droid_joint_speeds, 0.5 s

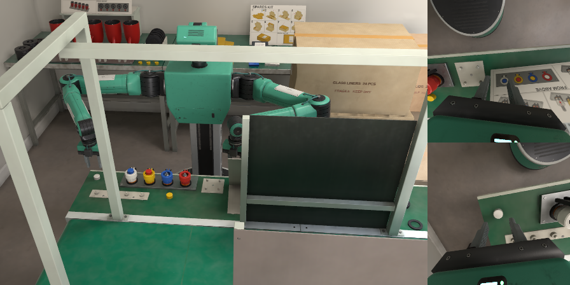R joints 98 85 -104 119 -92 84 -147, 446 -461 81, 0 0 -100, 0 100 0, 48. L joints 99 52 -100 129 -88 84 -119, 441 202 113, 0 0 -100, 25 97 0, 40. Torso joints 485. Base. Camera 1988 273 1293, -82 -9 -56, -10 100 -2

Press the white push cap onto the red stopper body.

[-0.05, 0.00, -0.02, -0.02, -0.04, -0.07, -0.01, 0.57, 0.00, 0.00, 0.00, 0.00, 0.00, 0.00, 0.00, 0.64, 0.000, 0.000, 0.000, 0.000]
